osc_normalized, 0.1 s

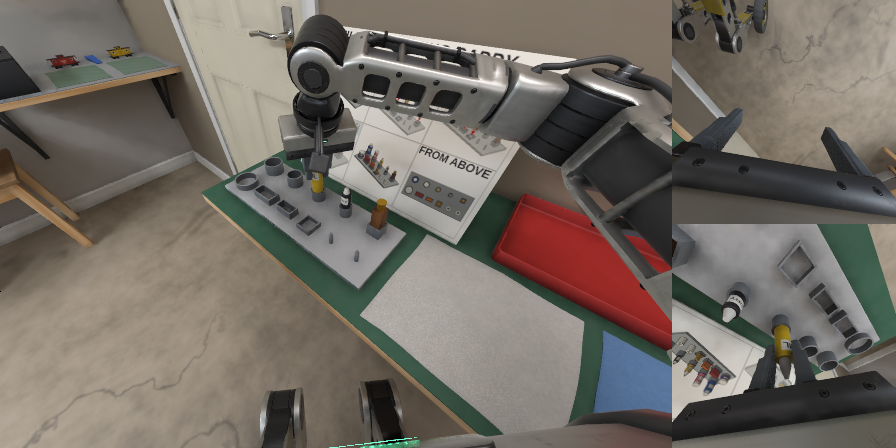R 497 -2 81, 33 7 -94, -20 98 0, 22. L 272 419 135, 0 0 -100, 0 100 0, 110. Base. Head -5 48. Camera 119 -7 344, 67 -6 -74, -9 -100 0

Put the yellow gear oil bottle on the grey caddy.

[0.000, 0.001, -0.017, 0.000, 0.000, 0.000, 0.67, 0.000, 0.000, 0.000, 0.000, 0.000, 0.000, -1.00, 0.000, 0.000, 0.000, 0.000, 0.000]
